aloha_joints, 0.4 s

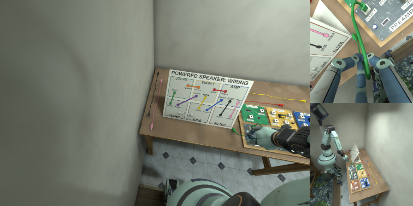R joints 41 24 138 88 20 40, 332 -194 119, 36 8 -93, -90 -22 -37, 0, tips 0 -6 148, 6 3 149, -7 4 149. Torso joints 316. Base. Camera 37 224 754, 53 11 -84, 20 -98 0
[0.709, 0.425, 2.408, 1.543, 0.353, 0.704, 0.00, 0.000, -0.006, 0.148, 0.006, 0.003, 0.149, -0.007, 0.004, 0.149, 0.316, 0.000, 0.000, 0.000]

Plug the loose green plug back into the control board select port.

[0.771, 0.355, 2.369, 1.012, 0.511, 0.840, 0.02, 0.000, 0.007, 0.141, -0.011, -0.006, 0.138, 0.009, -0.005, 0.139, 0.316, 0.000, 0.000, 0.000]
